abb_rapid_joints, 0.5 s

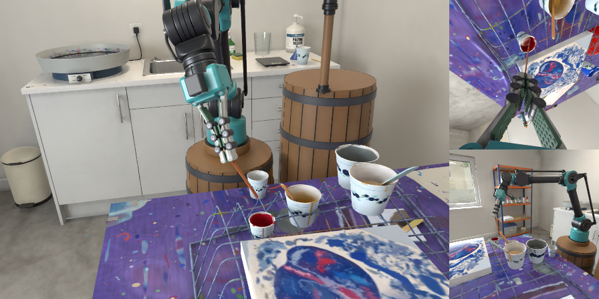R joints -75 27 92 19 68 16, 341 751 356, -19 44 -88, -78 47 41, 1. Camera 442 1366 651, -14 -90 -42, -98 17 -4
MoveAbsJ [-75.2,27.4,92.0,18.8,67.8,16.1], vmax, fine, tool0;
g_MoveTo 0.5;

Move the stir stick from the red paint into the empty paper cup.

MoveAbsJ [-76.7,11.1,98.1,14.5,67.1,22.9], vmax, fine, tool0;
g_MoveTo 0.0;
